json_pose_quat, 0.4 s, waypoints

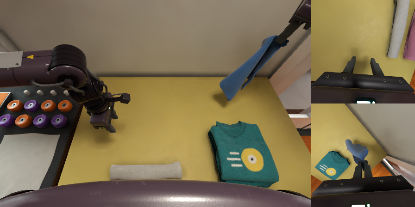R 553 -394 1147, 17 -1 -99, 77 -63 13, 6. L 374 157 911, 0 -11 -99, -100 1 0, 45. Base. Head 0 56. Camera 127 -1 1416, 55 0 -83, 0 -100 0
{"right": {"position": [0.553, -0.394, 1.147], "rotation": [0.039, 0.899, 0.430, 0.074], "gripper": 0.006}, "left": {"position": [0.374, 0.157, 0.911], "rotation": [0.037, 0.704, -0.709, 0.038], "gripper": 0.045}, "base": [0.000, 0.000, 0.000], "head": [0.000, 0.979]}

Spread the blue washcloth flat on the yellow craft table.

{"right": {"position": [0.552, -0.322, 1.159], "rotation": [0.038, 0.854, 0.513, 0.078]}, "left": {"position": [0.374, 0.158, 0.911]}}
